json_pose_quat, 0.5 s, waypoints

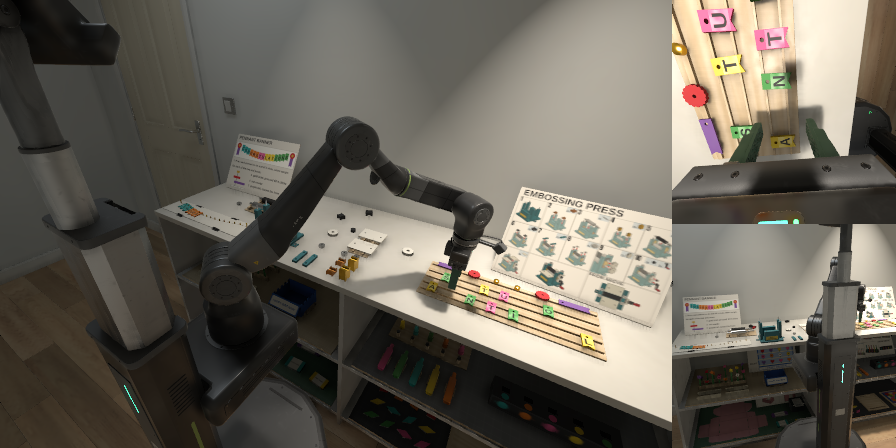R 478 -475 79, 0 1 -100, -100 0 0, 57. Base. Camera -312 -536 654, 75 45 -49, 52 -85 1
{"arm": {"position": [0.478, -0.475, 0.079], "rotation": [0.003, -0.708, 0.706, 0.002], "gripper": 0.057}, "base": [0.000, 0.000, 0.000]}

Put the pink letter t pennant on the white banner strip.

{"arm": {"position": [0.484, -0.591, 0.055], "rotation": [0.001, -0.708, 0.706, 0.000]}}
